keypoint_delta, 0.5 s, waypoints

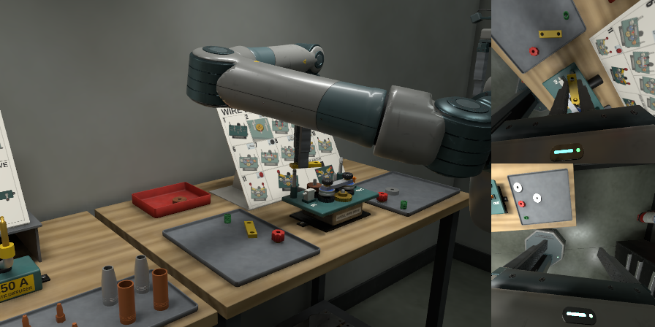R 698 178 1333, 0 100 0, 89 0 46, 128. L 146 343 1169, 0 100 0, -25 0 97, 21. Base. Camera 499, 0 29 96, 100 -1 0

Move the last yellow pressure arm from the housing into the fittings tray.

R500500500500500499500500499 L434517415505499481495499521 B500500500
